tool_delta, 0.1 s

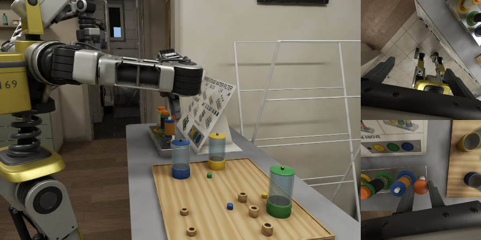R -17 251 1051, 13 99 5, 39 0 -92, 31. L -380 53 1236, 0 100 0, 71 0 -70, 110. Base. Camera 414, 0 25 97, 100 0 0

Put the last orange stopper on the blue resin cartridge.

R501485490503500481494 L500500500
